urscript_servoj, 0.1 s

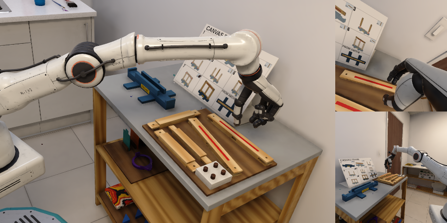R joints 50 55 28 -10 80 -40, 628 -579 128, -5 11 -99, 83 -55 -10, 44, tips 21 34 176, 33 99 178, 9 100 178, -14 57 94, -31 55 85. Torso joints 374. Base. Camera -251 -862 671, 70 48 -52, 61 -79 10
servoj([0.8782, 0.9608, 0.4947, -0.1802, 1.4004, -0.7026])
rq_move(173)
set_thumb([0.021, 0.034, 0.176])
set_index([0.033, 0.099, 0.178])
set_middle([0.009, 0.100, 0.178])
set_ring([-0.014, 0.057, 0.094])
set_little([-0.031, 0.055, 0.085])
set_torso([0.374])
set_base([0.000, 0.000, 0.0000])

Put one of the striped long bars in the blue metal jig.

servoj([0.8830, 0.9943, 0.5059, -0.0392, 1.3008, -0.9023])
rq_move(172)
set_thumb([0.022, 0.034, 0.176])
set_index([0.034, 0.099, 0.178])
set_little([-0.030, 0.055, 0.085])
